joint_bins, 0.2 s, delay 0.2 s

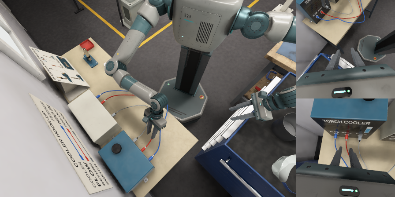R joints 62 18 -76 101 -141 93 99, 661 -16 954, 44 0 -90, -35 -92 -17, 29. L joints 33 97 -52 136 -81 45 -35, 386 343 1048, 20 -51 -84, -93 -38 0, 45. Torso joints 821. Base. Camera 819 123 1862, -35 -26 -90, -45 89 -7

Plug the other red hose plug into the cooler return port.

done
